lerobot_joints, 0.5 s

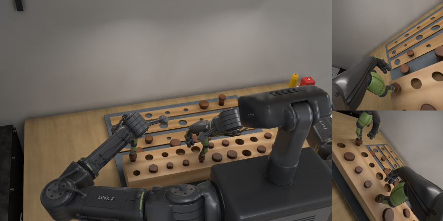R joints 84 19 -82 120 -130 87 -106, 406 46 121, 4 2 -100, 91 42 5, 42, tips 17 18 124, 24 75 125, 7 75 125, -10 41 66, -21 40 59. L joints 67 65 -61 125 51 -84 64, 471 272 122, 6 0 -100, -99 -15 -6, 41, tips 16 -19 124, 24 -76 125, 6 -75 126, -10 -40 66, -21 -40 59. Torso joints 402. Base. Camera -486 434 1035, 75 -23 -61, -27 -96 3
{"right_j1.pos": 84.3, "right_j2.pos": 19.2, "right_j3.pos": -82.4, "right_j4.pos": 120.4, "right_j5.pos": -130.0, "right_j6.pos": 87.0, "right_j7.pos": -105.7, "right_grip.pos": 44, "right_thumb_x.pos": 16.5, "right_thumb_y.pos": 18.3, "right_thumb_z.pos": 124.4, "right_index_x.pos": 23.6, "right_index_y.pos": 75.1, "right_index_z.pos": 125.3, "right_middle_x.pos": 6.5, "right_middle_y.pos": 75.4, "right_middle_z.pos": 124.8, "right_ring_x.pos": -9.9, "right_ring_y.pos": 40.7, "right_ring_z.pos": 65.6, "right_little_x.pos": -21.1, "right_little_y.pos": 39.5, "right_little_z.pos": 59.0, "left_j1.pos": 67.0, "left_j2.pos": 64.9, "left_j3.pos": -60.7, "left_j4.pos": 124.6, "left_j5.pos": 50.7, "left_j6.pos": -84.0, "left_j7.pos": 63.6, "left_grip.pos": 43, "left_thumb_x.pos": 15.7, "left_thumb_y.pos": -19.2, "left_thumb_z.pos": 124.0, "left_index_x.pos": 23.9, "left_index_y.pos": -75.5, "left_index_z.pos": 125.4, "left_middle_x.pos": 6.2, "left_middle_y.pos": -75.5, "left_middle_z.pos": 125.7, "left_ring_x.pos": -10.0, "left_ring_y.pos": -39.9, "left_ring_z.pos": 65.7, "left_little_x.pos": -21.2, "left_little_y.pos": -39.6, "left_little_z.pos": 58.9, "t1.pos": 402.0, "forward.pos": 0.0, "left.pos": 0.0, "turn_left.pos": 0.0}

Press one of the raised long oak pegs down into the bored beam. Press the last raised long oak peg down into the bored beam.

{"right_j1.pos": 82.2, "right_j2.pos": 19.5, "right_j3.pos": -84.9, "right_j4.pos": 120.2, "right_j5.pos": -133.6, "right_j6.pos": 85.3, "right_j7.pos": -105.2, "right_grip.pos": 44, "right_thumb_x.pos": 12.5, "right_thumb_y.pos": 17.3, "right_thumb_z.pos": 124.4, "right_index_x.pos": 23.6, "right_index_y.pos": 75.2, "right_index_z.pos": 125.3, "right_middle_x.pos": 6.6, "right_middle_y.pos": 75.4, "right_middle_z.pos": 124.8, "right_ring_x.pos": -9.9, "right_ring_y.pos": 40.7, "right_ring_z.pos": 65.8, "right_little_x.pos": -20.8, "right_little_y.pos": 39.5, "right_little_z.pos": 59.0, "left_j1.pos": 63.3, "left_j2.pos": 65.1, "left_j3.pos": -62.5, "left_j4.pos": 124.3, "left_j5.pos": 46.3, "left_j6.pos": -80.7, "left_j7.pos": 64.9, "left_grip.pos": 46, "left_thumb_x.pos": 13.7, "left_thumb_y.pos": -16.2, "left_thumb_z.pos": 125.0, "left_index_x.pos": 23.8, "left_index_y.pos": -76.4, "left_index_z.pos": 125.5, "left_middle_x.pos": 6.2, "left_middle_y.pos": -75.4, "left_middle_z.pos": 125.7, "left_ring_x.pos": -10.1, "left_ring_y.pos": -40.5, "left_ring_z.pos": 64.8, "left_little_x.pos": -20.9, "left_little_y.pos": -39.6, "left_little_z.pos": 59.1, "t1.pos": 401.4, "forward.pos": 0.0, "left.pos": 0.0, "turn_left.pos": 0.0}
